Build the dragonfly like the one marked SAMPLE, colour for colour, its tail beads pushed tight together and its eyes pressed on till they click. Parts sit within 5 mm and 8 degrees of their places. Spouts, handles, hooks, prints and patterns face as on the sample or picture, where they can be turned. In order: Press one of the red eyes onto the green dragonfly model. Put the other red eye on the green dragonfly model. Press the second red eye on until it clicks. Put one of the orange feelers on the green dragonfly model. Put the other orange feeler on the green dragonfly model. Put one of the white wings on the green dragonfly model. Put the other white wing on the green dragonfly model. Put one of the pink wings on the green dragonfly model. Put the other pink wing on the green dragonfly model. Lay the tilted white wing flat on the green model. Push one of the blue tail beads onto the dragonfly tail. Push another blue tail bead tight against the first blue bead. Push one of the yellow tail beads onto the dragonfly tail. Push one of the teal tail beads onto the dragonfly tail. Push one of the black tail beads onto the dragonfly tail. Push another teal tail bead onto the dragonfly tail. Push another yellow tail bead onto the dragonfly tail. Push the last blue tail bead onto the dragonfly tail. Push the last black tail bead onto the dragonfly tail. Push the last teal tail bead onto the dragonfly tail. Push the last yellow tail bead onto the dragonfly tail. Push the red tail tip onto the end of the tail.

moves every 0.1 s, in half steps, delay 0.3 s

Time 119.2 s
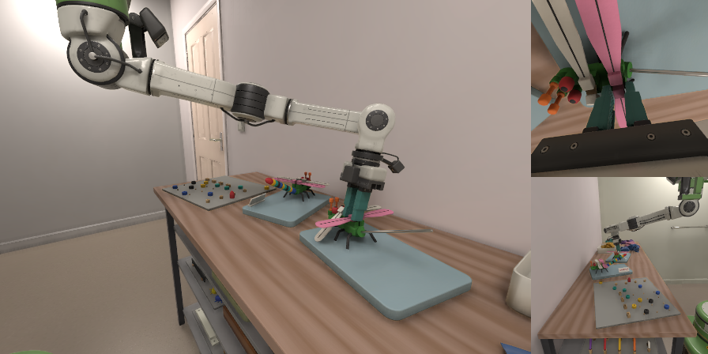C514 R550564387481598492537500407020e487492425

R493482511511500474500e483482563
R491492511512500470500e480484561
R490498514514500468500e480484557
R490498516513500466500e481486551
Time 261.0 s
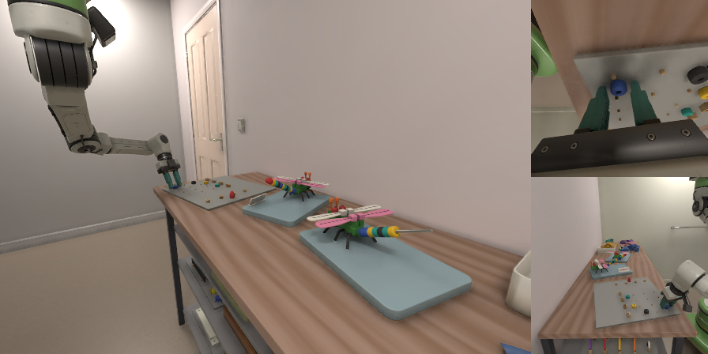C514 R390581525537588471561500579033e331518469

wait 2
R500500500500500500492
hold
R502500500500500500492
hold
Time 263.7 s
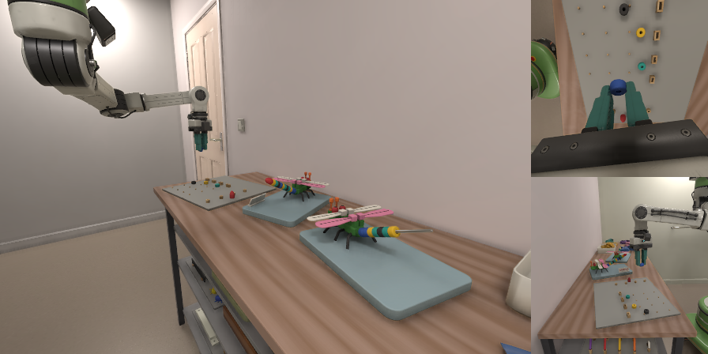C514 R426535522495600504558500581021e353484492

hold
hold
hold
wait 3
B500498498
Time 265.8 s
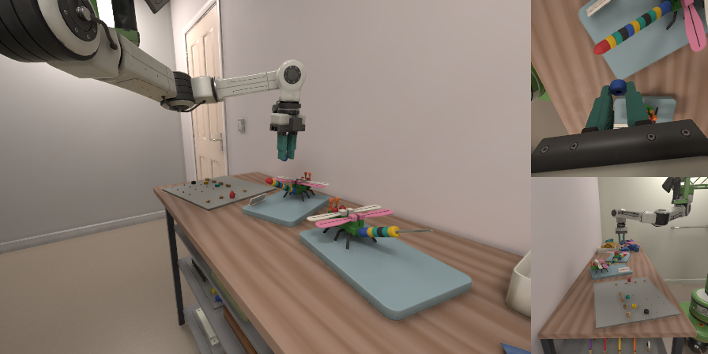C514 R522534416496600507587500549021e446484416

B495476470
B498486483
hold
hold
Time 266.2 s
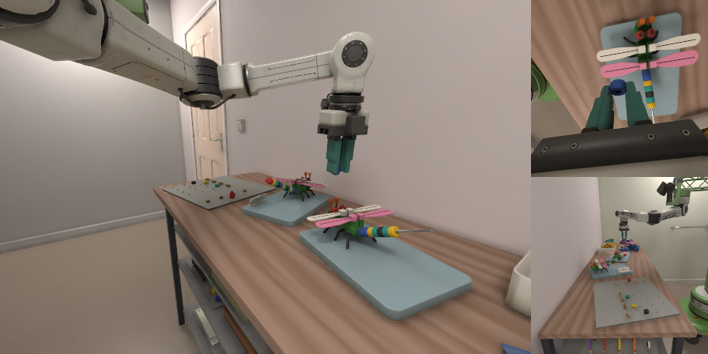C514 R541534373497600508593500536021e465484388

hold
hold
R512504488504500501500
R525508476511500505500
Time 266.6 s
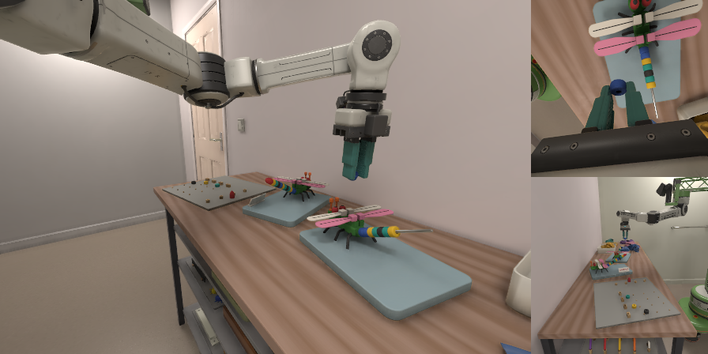C514 R543534368497600508594500535021e466484386

R543514460519500507500
R554518450525498509500e593470459
R561520443528498510500e607458445
R565520443530498510500e611468430
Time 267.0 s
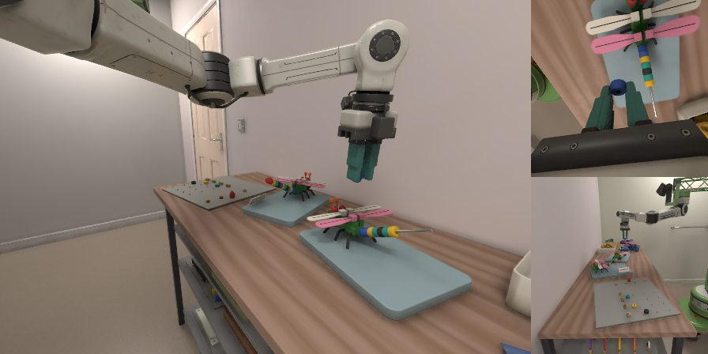C514 R547535365495599513594500535021e474483382

R567522442530498512500
R563524443530498512500
R557528448530498510500
R546534455528500510500
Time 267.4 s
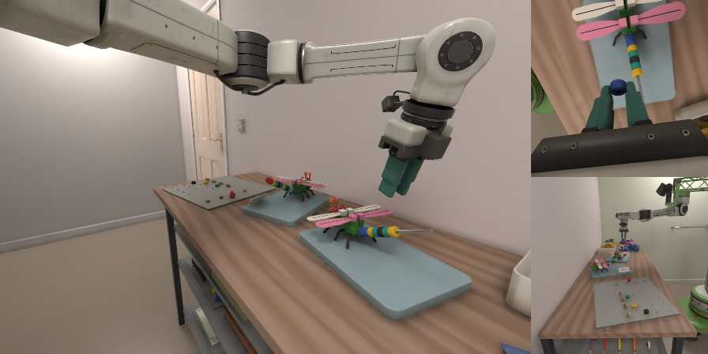C514 R560540353487593533593500536021e498477368

R530534472521500509500
R514528486515500506500
R503516495
R502504498502500500500
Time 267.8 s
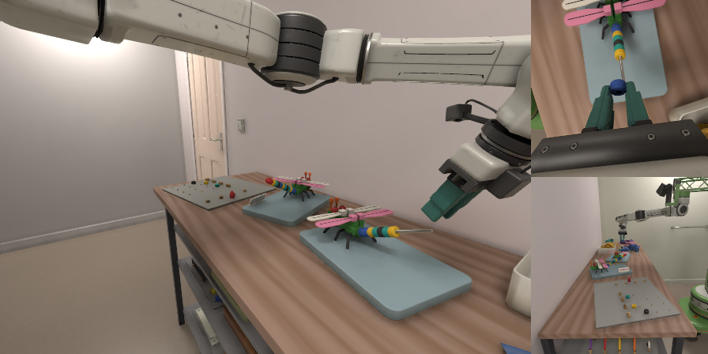C514 R571547342479583552593501538021e513480348

hold
hold
hold
hold
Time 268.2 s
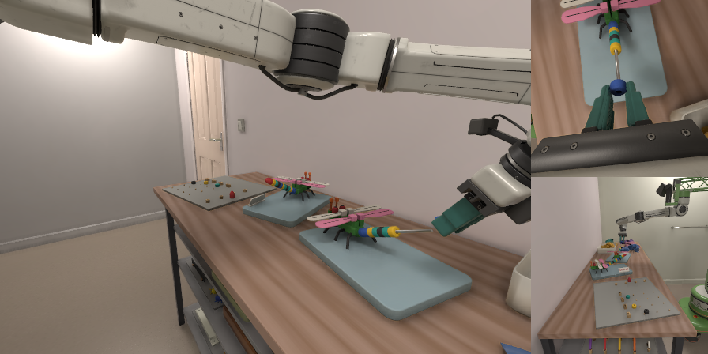C514 R573550341477580556593500538021e515481345

hold
R500498498
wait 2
R500500500
hold
R500506500
R498516500502502500500
R498520502
R497518506
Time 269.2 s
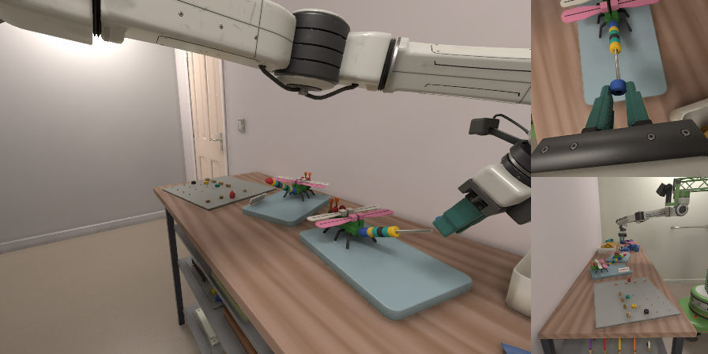C514 R573550341477580555593500538021e515481345

R497512508
R495506509
R495504509
R495504509
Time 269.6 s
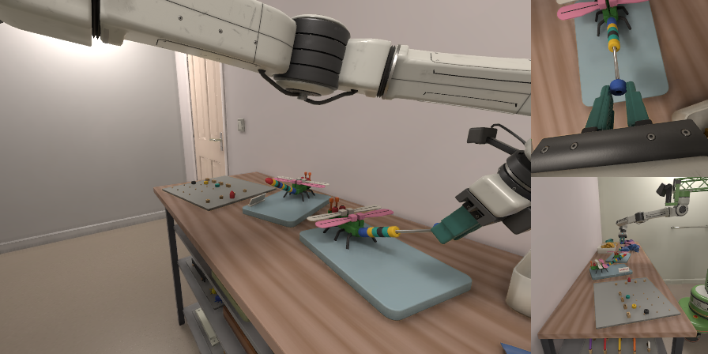C514 R572554342478580556593500537021e515484345

R495504511
R492508517
R491510521
R491510521
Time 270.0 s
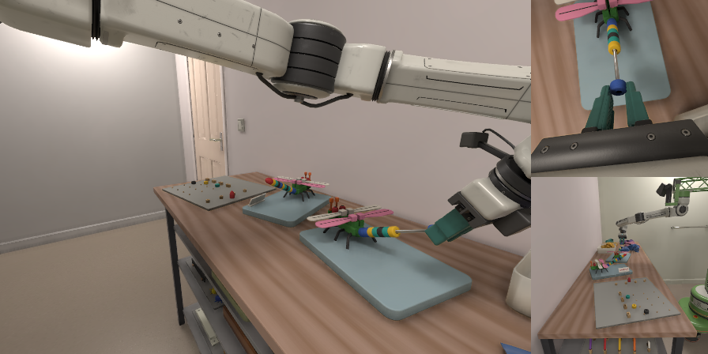C514 R571555344478579557593500537021e514484346

R494508515
R497502506
R498500502
hold
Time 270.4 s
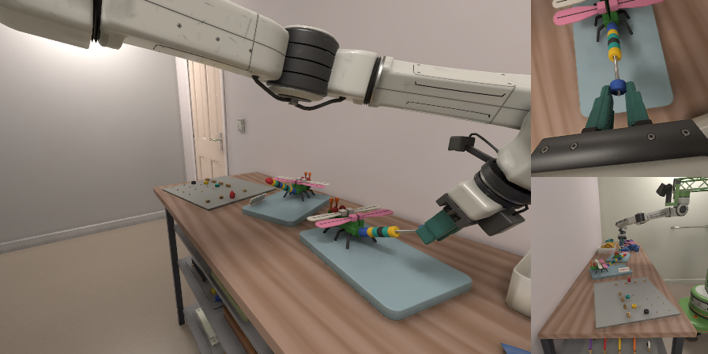C514 R570557348478580556593500537021e512485349

hold
R500498498500500500512
hold
hold
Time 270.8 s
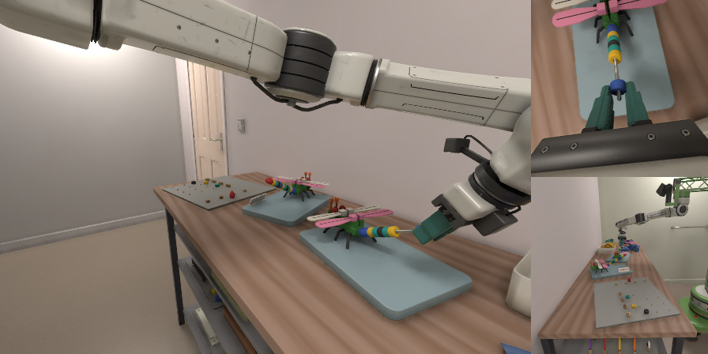C514 R570557348478580556593500537021e511485349

R500500500
hold
hold
hold
hold
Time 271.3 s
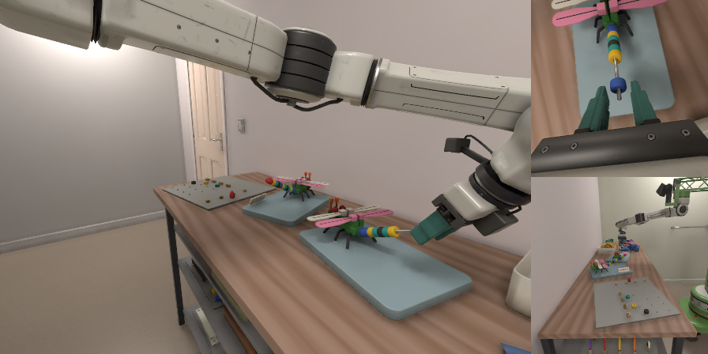C514 R570557348478580556593500537033e512485349

R498478502e499482506
R497458506e494468515
R489450520498504498500
R482456531494508497500
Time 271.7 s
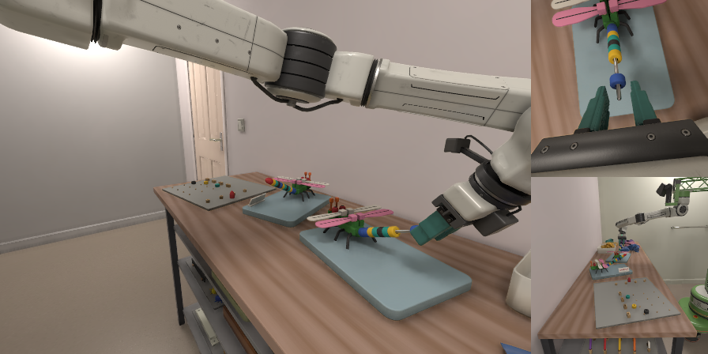C514 R570556349478580556593500537033e511484350

R481466535485518496500
R482480533481526495500
R481486539479528495500
R476488546477530497500
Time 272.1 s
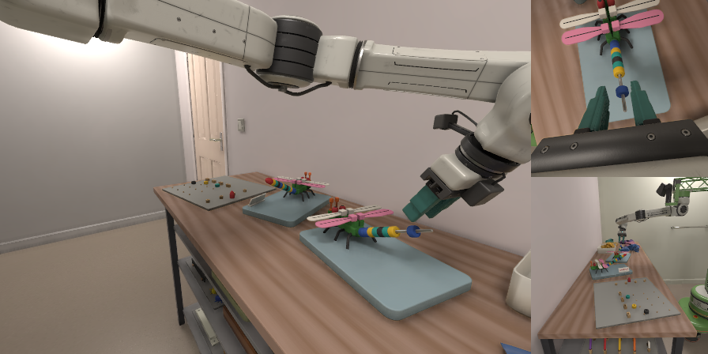C514 R567546354483583553595500530033e505477360

R473488550475530497500
R473488550477528497500e427488555
R477490540482524499500e439492541
R482492529486518500500e455510526
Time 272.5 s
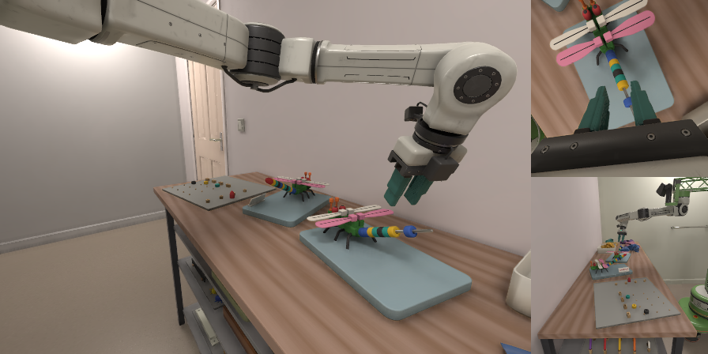C514 R562544364496591541600500508033e490476374

R483492525488514502500e460526520
R484494527488514502500e464522517
R482492529488516502500e462512517
R482494529488516502500e464516515
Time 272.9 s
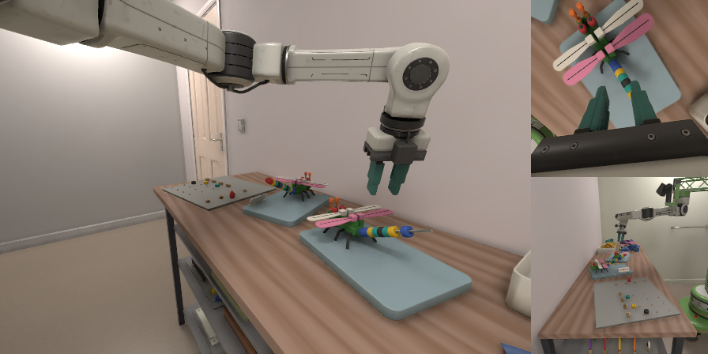C514 R557542372502596529600500492033e479477381

R488494518492510501500e475512510
hold
hold
R500500500500500500500
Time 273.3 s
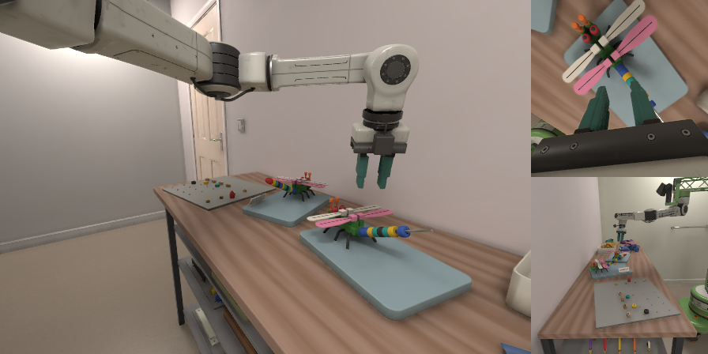C514 R554541376504597522599500483033e472480384

R500500500
hold
Re500514498
Re501526496
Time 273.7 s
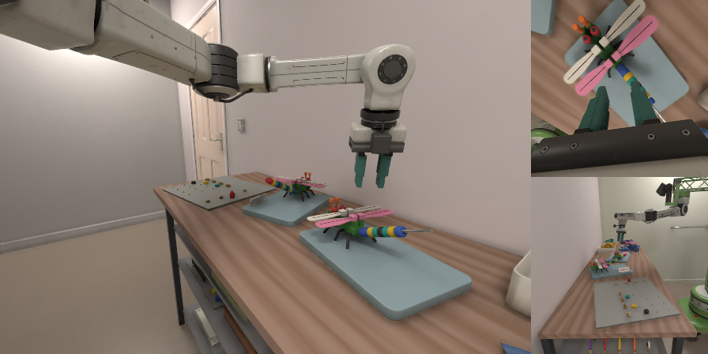C514 R554541376504598522599500483033e472480384

hold
hold
hold
B500501501
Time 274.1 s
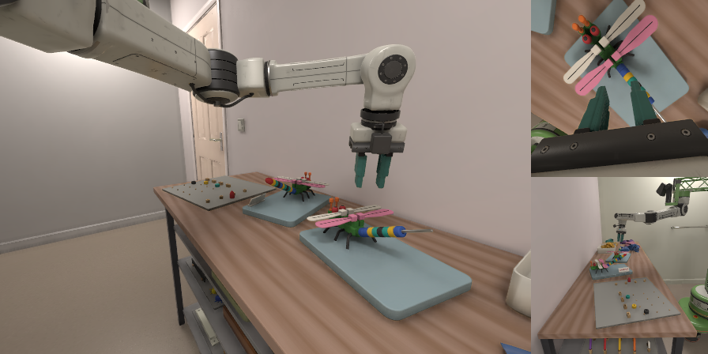C514 R554541376504598522599500483033e472483383

B501507507
B502516518
B503526529
B503535539
B504542548
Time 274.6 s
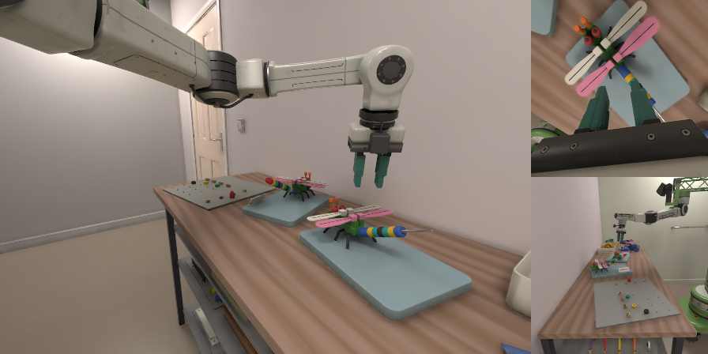C514 R553540381503597522599500484033e469483390

B504548555
B504554561
B504557565
B504558566
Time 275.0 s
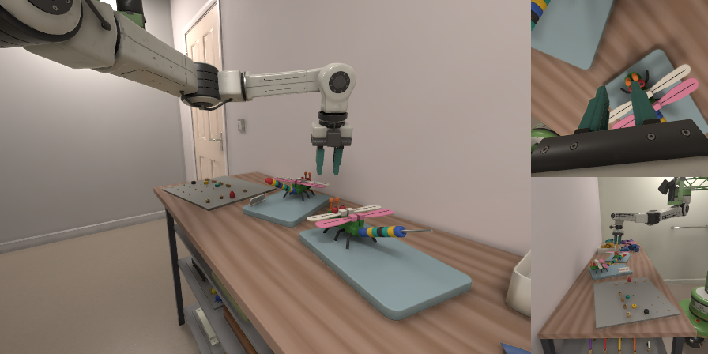C514 R533541423500597522600500498033e447483423

B504558566
B504556563
B504551559
B504545552
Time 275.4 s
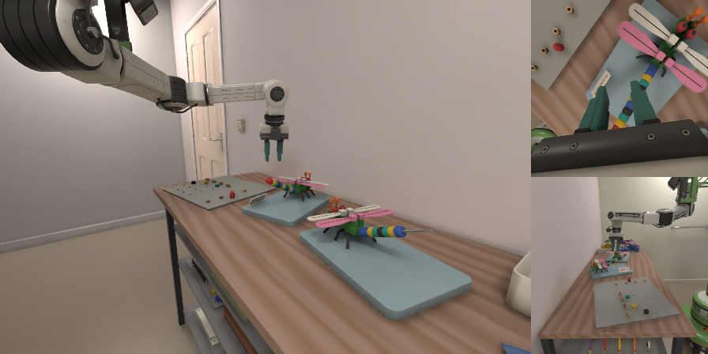C514 R487541486495598521598500520033e408483463

B504539544
B503531535
B502521525
B501511513
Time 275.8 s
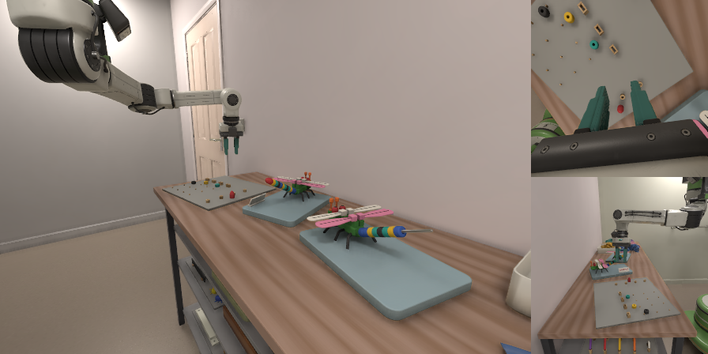C514 R450541522492598520594500534033e372483489

hold
hold
hold
hold
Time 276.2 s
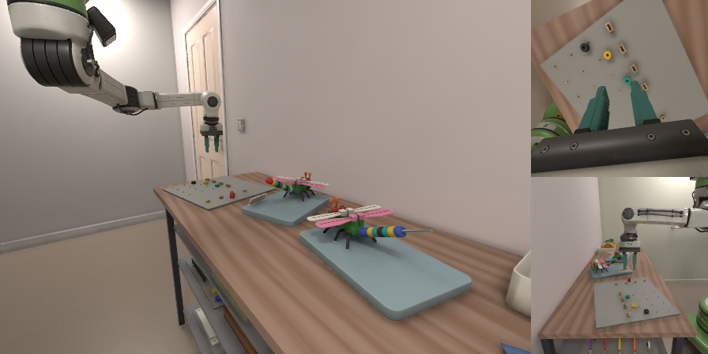C514 R432541535491598520592500540033e360483495

hold
hold
R488512504496506499500
R475528508489514495500
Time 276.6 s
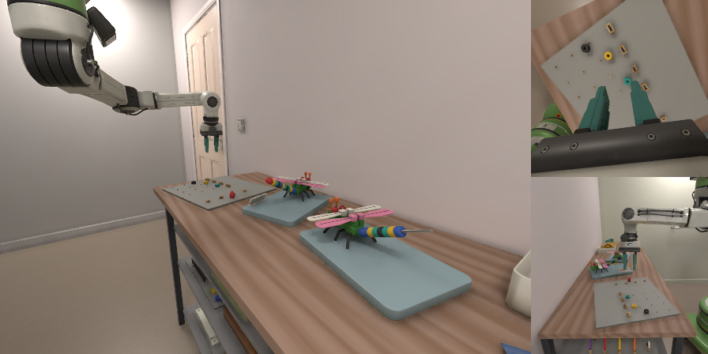C514 R433541535491598520592500540033e360483495

R461542513483522494500
R454550519481528493500
R448556519479528493500
R446556518477528495500
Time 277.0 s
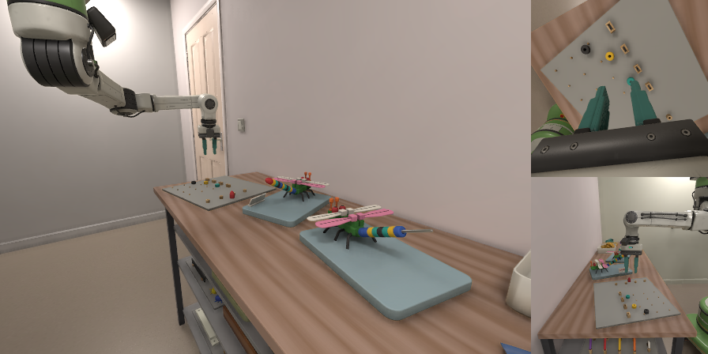C514 R428546537495599514595501531033e356487494

R446554518477530497500
R446554520477530497500
R446554520478530499500
R450552517480528501500
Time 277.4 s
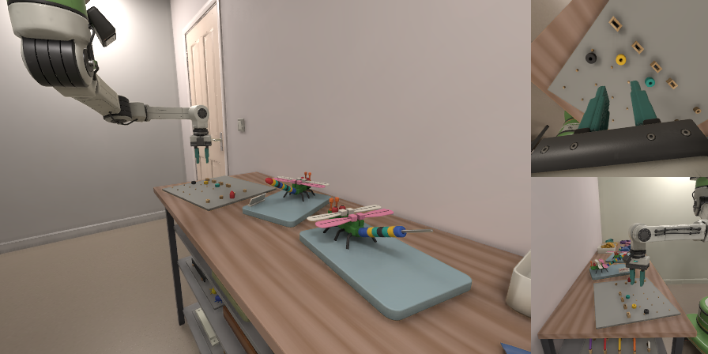C514 R415559541500600495600500507033e352494491

R459540512484522500500
R471528508488516500500
R484514504494510501500
R494504501
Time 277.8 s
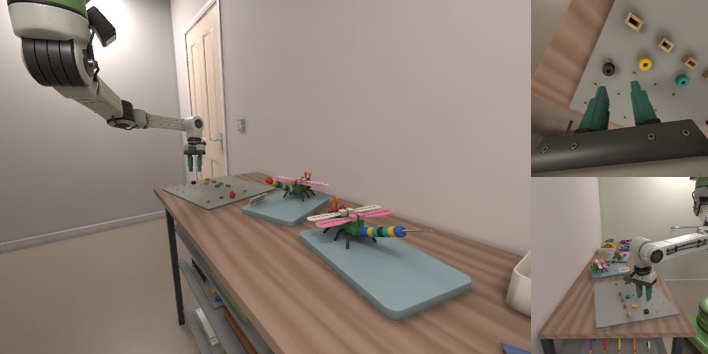C514 R406569544498598482600500490033e357498491

hold
hold
hold
hold
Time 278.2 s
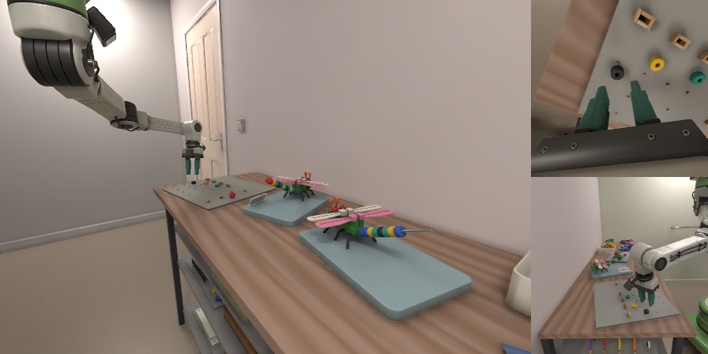C514 R404571545497598480599500486033e358498491

R500498502
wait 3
R498516500
R498530500
R500538500
